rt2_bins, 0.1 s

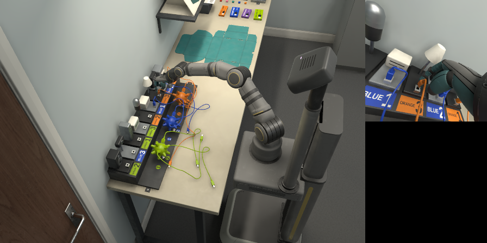R 651 -227 129, 17 16 -97, 94 -32 11, 0, tips 8 33 103, 20 48 106, 5 38 53. Base. Camera 73 1019 1491, 22 -60 -77, -96 -27 -7

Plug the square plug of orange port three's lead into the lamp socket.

0 128 129 128 123 129 115 255 128 128 128 128 128 128 128 128 128 128 128 128
